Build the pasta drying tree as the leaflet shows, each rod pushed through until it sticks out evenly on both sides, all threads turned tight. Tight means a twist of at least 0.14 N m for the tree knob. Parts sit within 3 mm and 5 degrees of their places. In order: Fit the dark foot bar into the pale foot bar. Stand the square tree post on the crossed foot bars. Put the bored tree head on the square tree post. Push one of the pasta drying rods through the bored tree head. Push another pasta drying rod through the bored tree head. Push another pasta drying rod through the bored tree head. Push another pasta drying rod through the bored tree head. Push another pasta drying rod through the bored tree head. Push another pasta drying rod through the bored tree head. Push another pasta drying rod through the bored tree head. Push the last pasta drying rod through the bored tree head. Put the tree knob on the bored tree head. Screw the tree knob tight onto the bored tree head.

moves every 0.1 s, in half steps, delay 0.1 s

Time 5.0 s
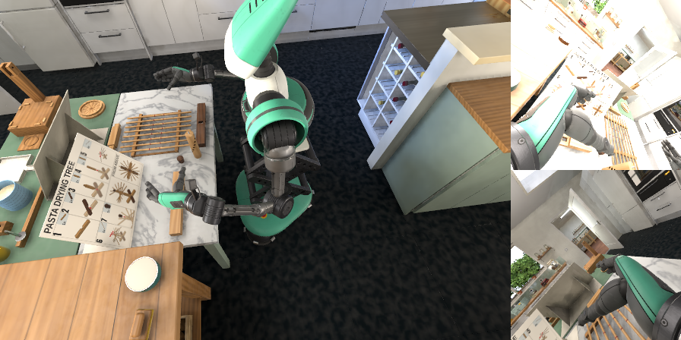C558 R387676484426510433433496574096t515488623i521606624m504606625r487607622l472604602e516699520 L425660344460523589590491543096t515512623i521394624m504394625r487393622l472396602e517709342

hold
R502510499505498496500t500506501i500494501m500494500r500494500l500496502 L514518507500504494500
R503526497515494490500t500511501i500489501m500488500r500488500l500491504 L533548517504508486500
R505540496522490486500t500511501i500488501m500488500r500488500 L548572525506512479500
R506546498525488484500t500512500i500489500m500488500r500488500 L554582530508514475500
R507550496528488484500t500505501i500498500m500499500r500494500l501495502 L558588532508516472500
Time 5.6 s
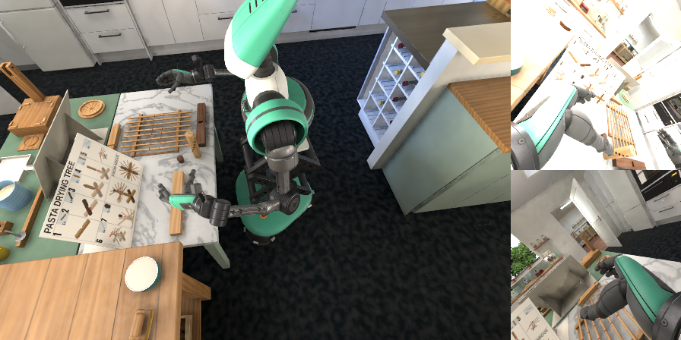C558 R388683483431523432429493570080t515499624i521594626m504595625r488595622l472596606e516695525 L433671348468525591591481537096t515512623i521394624m504394625r487393622l472396602e524710346

R508552494528488484500t500516500i500493500m500496500r500496500l501495503 L560590531508516472500
R509550495525488484500t500501500i500501500m500499500e485452547 L560590531508516472500
R509544495523488483500t500510500i500495500m500496500l500498501 L561590532509516474500e570482524
R507534496518490487500t500495500i500500499 L566586531509514474500e580470517
R506522498514494491500i500499500 L571582531510512471500e580464517
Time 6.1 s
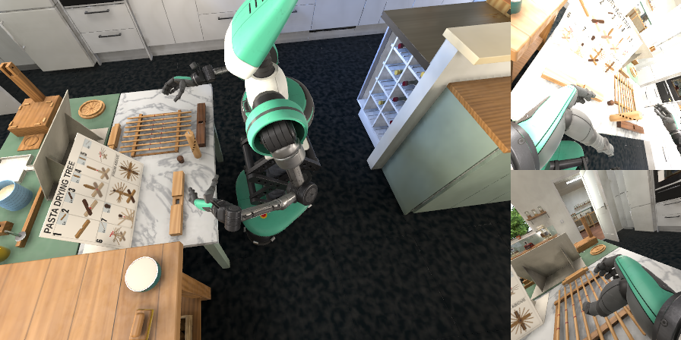C558 R390696482443547433420489560063t515510625i521588626m504589625r488589622l473591609e513683537 L449694356486523596587457523096t515512623i521394624m504394625r487393622l472396602e541709355

R506514500509496495500 L578576531511508470500e583454514
L582572532515506469500e578452521
L585570530517504470500e578444515
L585570530515502469500e570442514
L587568529515498469500e561442519
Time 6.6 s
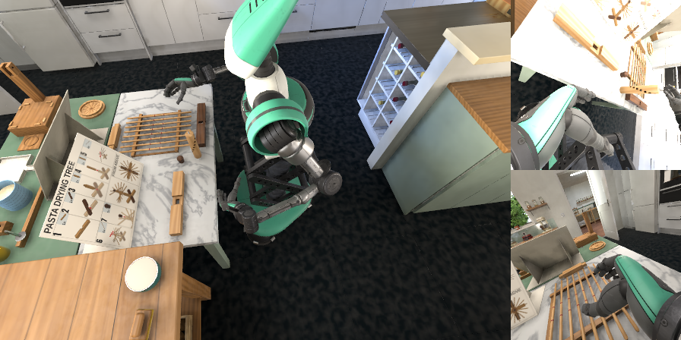C558 R391699482446552434419489557068t515506625i521588626m504589625r488589622l473591609e512680540 L470713363497513599573433511096t515512623i521394624m504394625r487393622l472396602e562697359

L586566527514494467500e557436515
L578572524513490468500e547444515
L568576518510486468500
L554584514505480469500
L543590508500476472500
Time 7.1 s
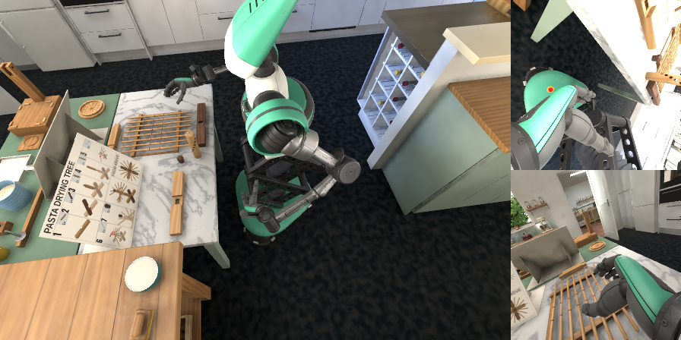C558 R391699482446552434419489557068t515506625i521588626m504589625r488589622l473591609e512680540 L490731369490503599550414508096t515512623i521394624m504394625r487393622l472396602e576683364

L538596505495474475500
L535600502491474477500
L538602502488478476500
L544600502485480476500
L555596503483482477500e508486501
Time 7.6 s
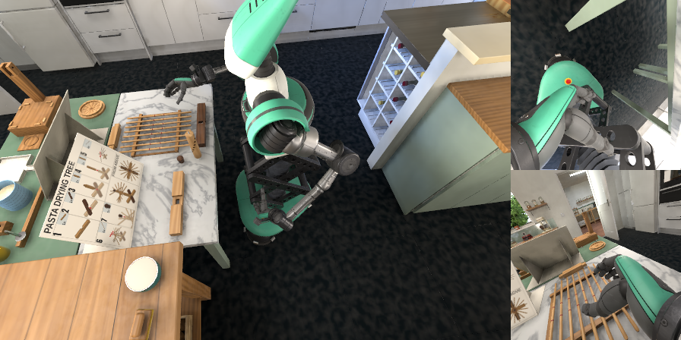C558 R391699482446552434419489557068t515506625i521588626m504589625r488589622l473591609e512680540 L499758369470513594527406522096t515512623i521394624m504394625r487393622l472396602e577682373

L562592505482486479500e518472469
L569586504480490480500e518470453
L572584505480494483500e513476460
L568584503477498485500e503494476
L560584499475502489500e496508485
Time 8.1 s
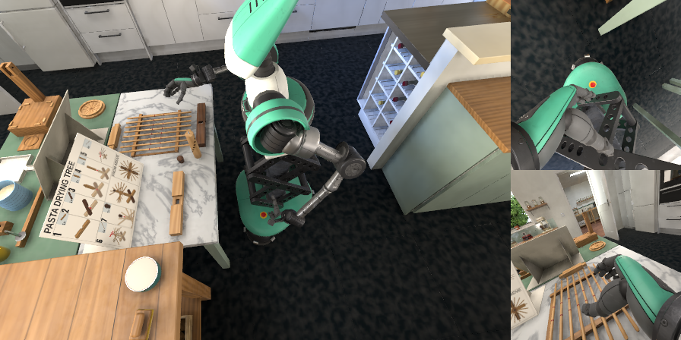C558 R391699482446552434419489557068t515506625i521588626m504589625r488589622l473591609e512680540 L515782370464533587509408539096t515512623i521394624m504394625r487393622l472396602e579677367

L545584494472508495500e487522490
L529584488469514500500e480532498
L517580483469520503500
L512572480470522505500
L511562475471526506500
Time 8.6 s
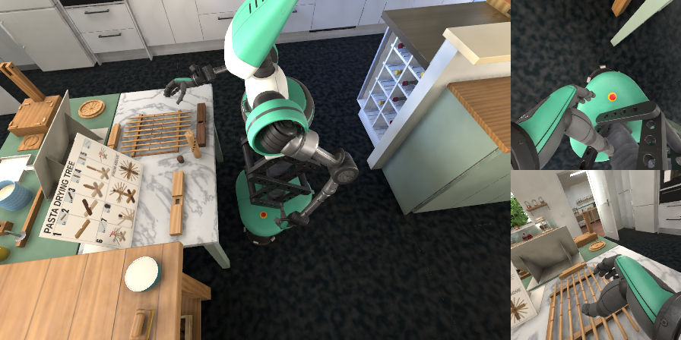C558 R391699482446552434419489557068t515506625i521588626m504589625r488589622l473591609e512680540 L524804366473555579514421559096t515512623i521394624m504394625r487393622l472396602e575683365

L514556473473528505500
L515546471476528502500
L515536474479524502500
L513526481484520503500
L511520488490514501500
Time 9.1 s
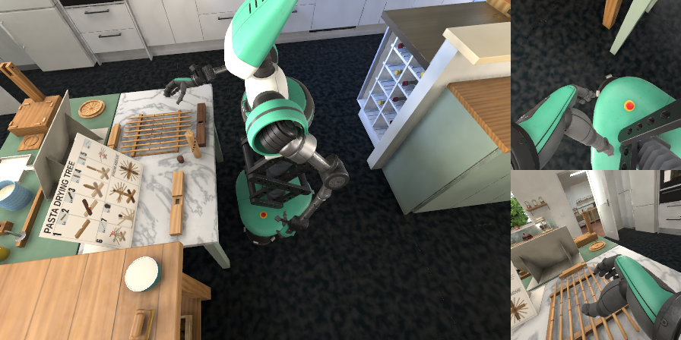C558 R391699482446552434419489557068t515506625i521588626m504589625r488589622l473591609e512680540 L528817359488570570532436570096t515512623i521394624m504394625r487393622l472396602e569691364

L506512492494508500500
hold
hold
hold
R500498500 L500498500
R500486500e512520477 L498488501e501490504
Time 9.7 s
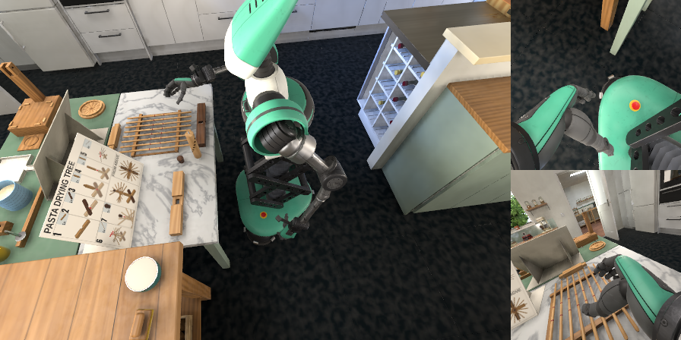C558 R391699482446552434419489557068t515506625i521588626m504589625r488589622l473591609e512680540 L529820358491572568535438570096t515512623i521394624m504394625r487393622l472396602e568693363

R500468500e521528456 L497472500498500501500e502476509
R502450499e520520446 L497456500e505462509
R503444500e514508449 L500448500e511452507
R500444500e510502453 L500444500e514450504
R500450500e506494458 L500448500e511454504
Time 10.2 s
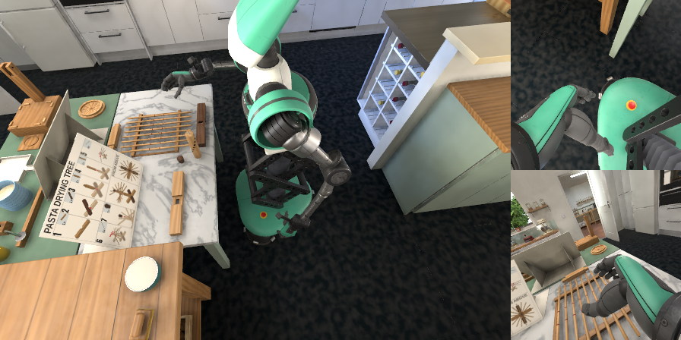C558 R392688482446552434419489557068t515506625i521588626m504589625r488589622l473591609e515684531 L529810358490573568536439571096t515512623i521394624m504394625r487393622l472396602e569685365

R499456498e506490461 L500452500e508456504
R500462500e505490456 L503456500e504460502
R500472500e508488454 L503466500e497466500
R500488500e506498458 L504484502502500499500e493482501
Re504506473
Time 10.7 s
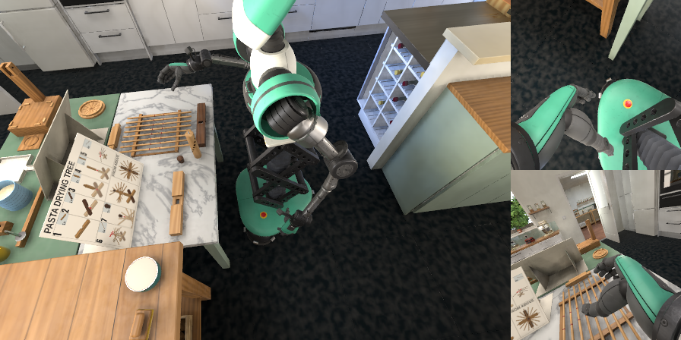C558 R391678482446552434419489557068t515506625i521588626m504589625r488589622l473591609e516682519 L529799358490573568536439571096t515512623i521394624m504394625r487393622l472396602e571674365

hold
L499498498
hold
R501500502502500499500
R509510498509492495500
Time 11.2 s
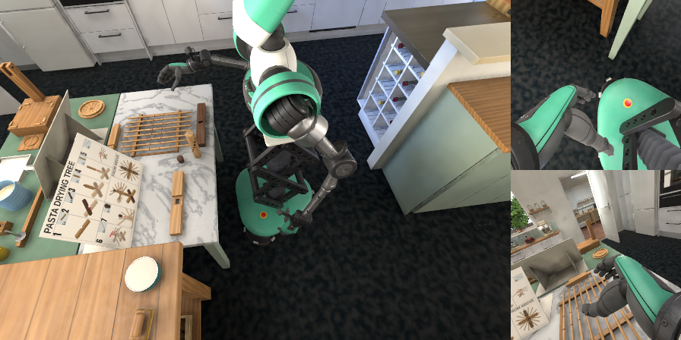C558 R391678482446552434419489557068t515506625i521588626m504589625r488589622l473591609e517682516 L529799358491572568535438570096t515512623i521394624m504394625r487393622l472396602e571674366

R517522499518484493500
R524532498522478489500
R527536498527476488500
R529536497527474488500
R531536497525472487500
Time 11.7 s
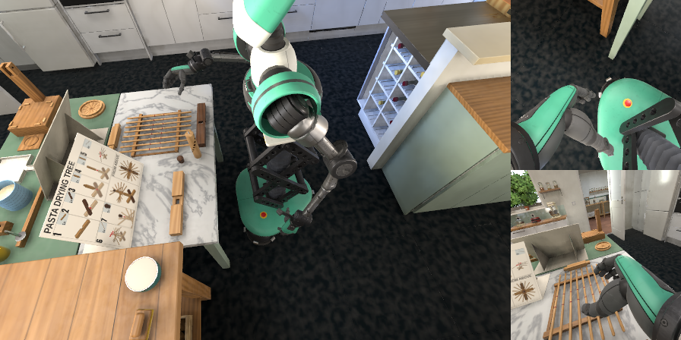C558 R397686482462568437410487541068t515506625i521588626m504589625r488589622l473591609e517675526 L529799358491572568535438570096t515512623i521394624m504394625r487393622l472396602e571674365

R534534497525472487500
R534532497524472488500
R536532499524470488500
R536532499522470489500
R537530500521470488500
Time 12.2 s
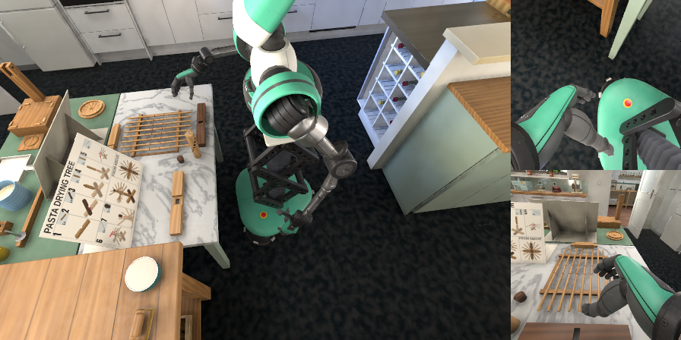C558 R407696481485583447401492515068t515506625i521588626m504589625r488589622l473591609e516663539 L529799358491572568535438570096t515512623i521394624m504394625r487393622l472396602e571674365

R537528500519470489500
R531530500516474491500
R523534499512482492500
R513530500506490495500
R506522500
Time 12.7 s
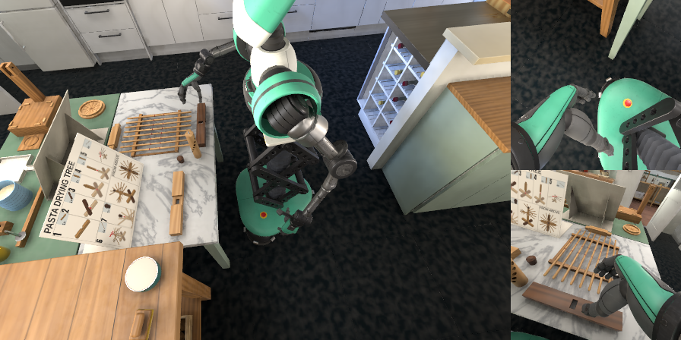C558 R416704482503590458400500493068t515506625i521588626m504589625r488589622l473591609e513653545 L529799358491572568535438570096t515512623i521394624m504394625r487393622l472396602e571674365

R501512502500498500500
R500506500
hold
hold
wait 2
R508530506
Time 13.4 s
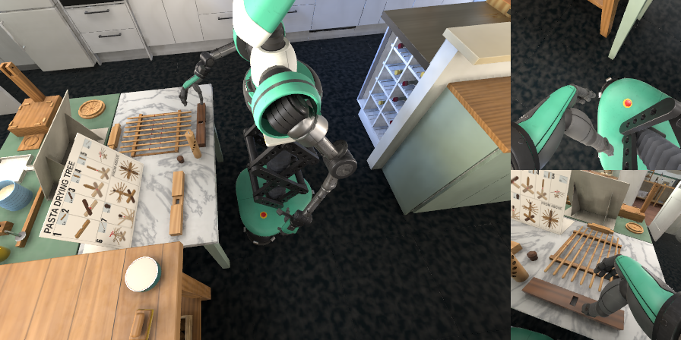C558 R416707482504591458400500491068t515506625i521588626m504589625r488589622l473591609e512653545 L529799358491572568535438570096t515512623i521394624m504394625r487393622l472396602e571674366

R516560510500498500500e509500498
R517576511
R513574510500498500500
R508566506500498500500
R504558502
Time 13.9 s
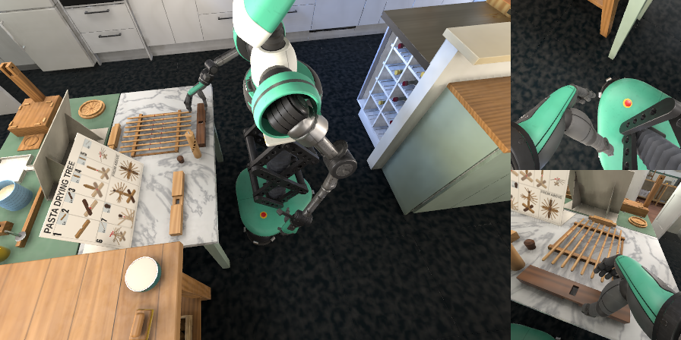C558 R419721484504591458400500490068t515506625i521588626m504589625r488589622l473591609e513654544 L529799358491572568535438570096t515512623i521394624m504394625r487393622l472396602e571674365

R500546500
R500538500
R500524500
R500514500
hold
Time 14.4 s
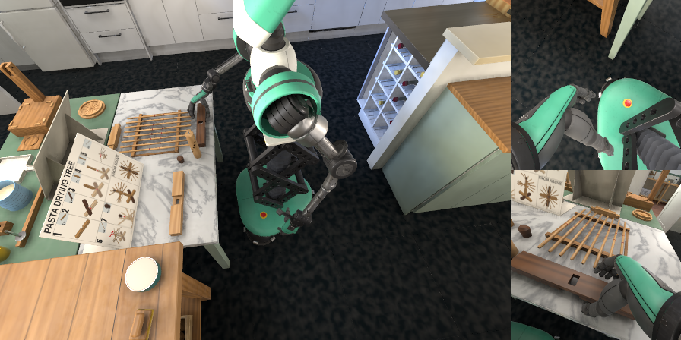C558 R420732484505591458401500489068t515506625i521588626m504589625r488589622l473591609e511658543 L529799358491572568535438570096t515512623i521394624m504394625r487393622l472396602e571674365

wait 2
R500500500
Ri500498500m500497500r500497500l500495501
Rt500505500i500493500m500492500r500492500l500490501
Rt500509500i500489500m500488500r500488500l500487500
Rt500509500i500489500m500488500r500488500l500489500
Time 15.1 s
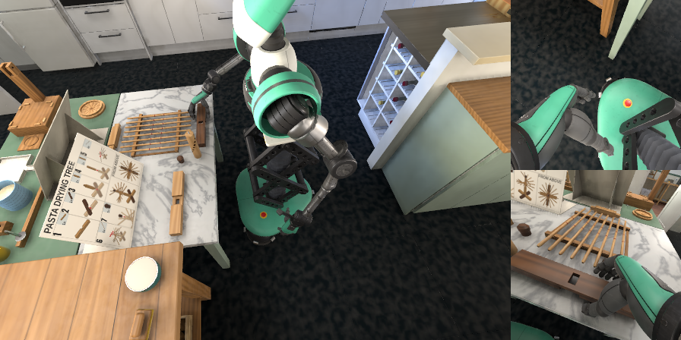C558 R420733484505591458401500489064t515506625i521586626m504585625r488586622l473585610e511658543 L529799358491572568535438570096t515512623i521394624m504394625r487393622l472396602e571674365

Rt500509500i500488500m500488500r500488500l500490500
Rt500509500i500487500m500488500r500488500l500495500
Rt500510500i500494500m500500499r500495500l500496500
Rt500506499i500498499m500499499r500499500l500497500
Rt501520495i500493497m500498498r500498499
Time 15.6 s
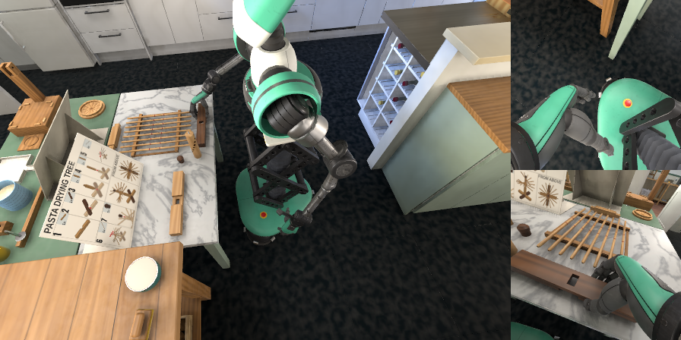C558 R420733484505591458401500489041t515514625i521571626m504571626r487570622l473572609e511658543 L529799358491572568535438570096t515512623i521394624m504394625r487393622l472396602e571674365

Rt502530492i499486496m500492498r500496499
Rt502532491i499484496m500492498
Rt502533491i499482496m500489498l500498500
Rr501495499
Ri500482495m501490497
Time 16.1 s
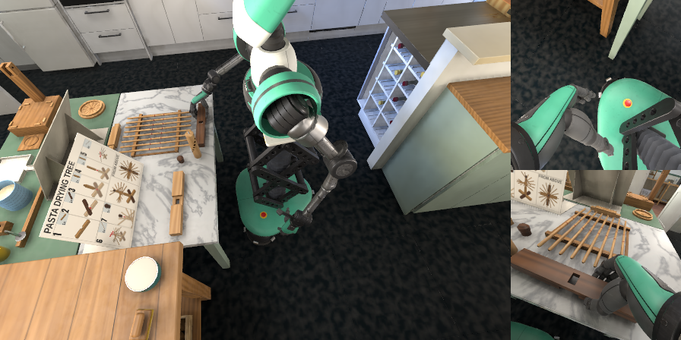C558 R420733484505591458401500489039t516517625i520571626m503571626r487571622l472570610e511658543 L529799358491572568535438570096t515512623i521394624m504394625r487393622l472396602e571674365

Rl501498499
R500496500
R500476500
R500450500
R500428500
R498414501
R487418500499500498500
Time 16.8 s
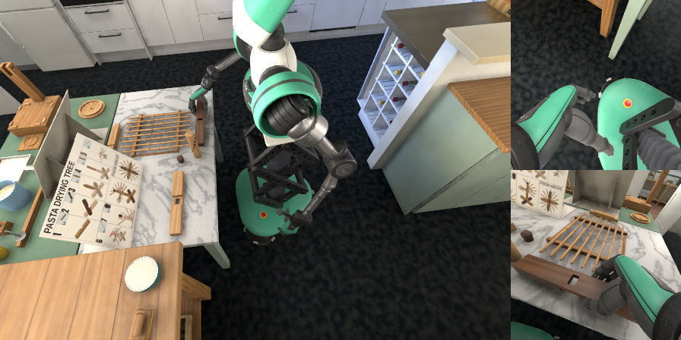C558 R420725484504591458401500490039t516516625i521571625m504570625r488570622l473569609e513655544 L529799358491573568535438570096t515512623i521394624m504394625r487393622l472396602e571674365

R472432498497500497500t500533490l499499500
R445458491496496493500
R426478481494494490500e393470519
R423490474492490491500e379456515
R429492471494490492500e402486496
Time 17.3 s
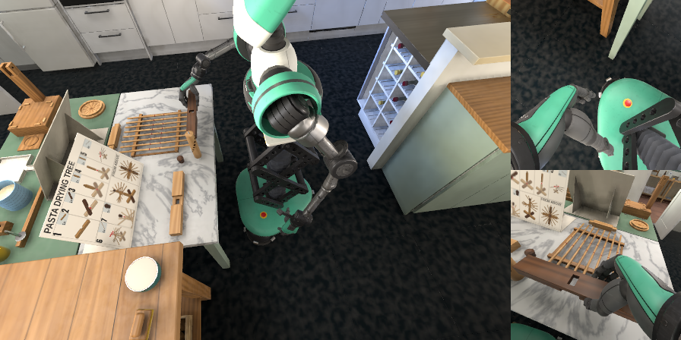C558 R410711482510589456401504487039t516516624i521571625m504570625r488570622l472569609e501649548 L529799358491572568535438570096t515512623i521394624m504394625r487393622l472396602e571674366

R432490469495488494500e434546469
R430476452493480495500e437584444
R428462433493472495500e421578431
R428446424495468497500
R435436426496468498500
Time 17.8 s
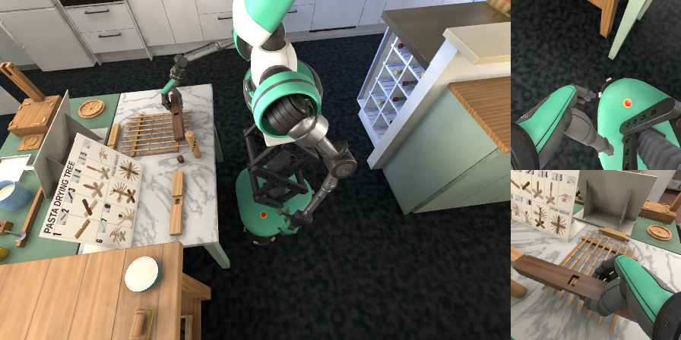C558 R392706472522586454405510472039t516516624i521571625m504570625r488570622l472569609e479658540 L529799358491573568536438570096t515512623i521394624m504394625r487393622l472396602e571674365

R444428434498468501500t499533491l501498500
R454430442501472502500
R467442457501478502500
R480460473501486502500
R491480489500492503500
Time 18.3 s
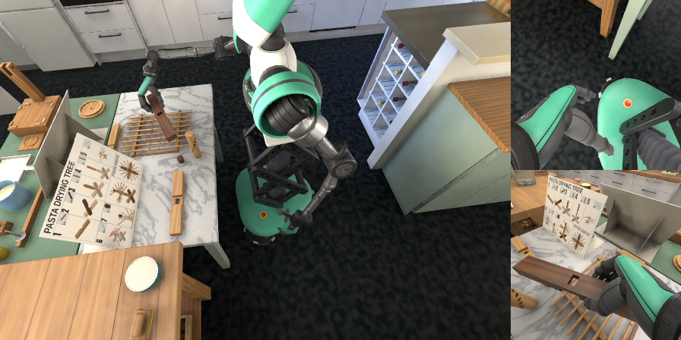C558 R379691456535586462416511448039t516516624i521571625m504570625r488570622l473569609e457661524 L529799358491572568535438570096t515512623i521394624m504394625r487393622l472396602e571674365

R497492497498498501500
hold
hold
hold
B501499506
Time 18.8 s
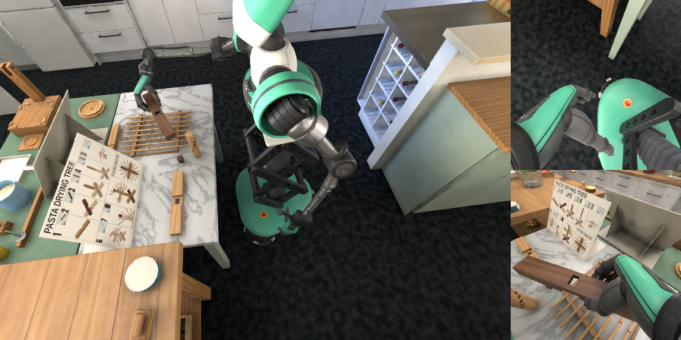C558 R377688455535586463417510445039t516516624i521571625m504570625r488570622l473569609e455660522 L529799358491573568535438570096t515512623i521394624m504394625r487393622l472396602e571674365

B502498517
B503497530
B504496542
B506494553
B507493563
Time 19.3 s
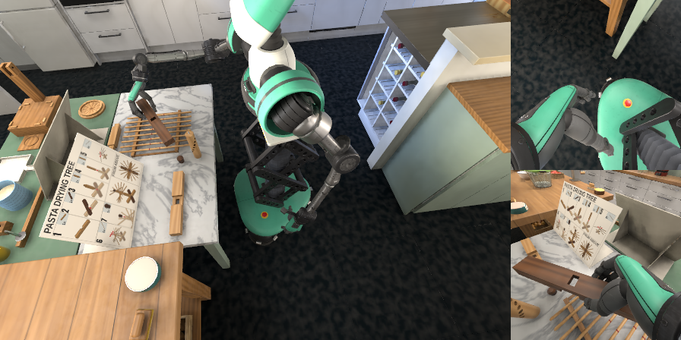C558 R374688442538586466423510437039t516516624i521570625m504570625r488570622l473569609e446660518 L534799360484572567528438573096t515512623i521394624m504394625r487393622l472396602e574674371

B507493570
B508492576
B509492580
B509491582
B508492581
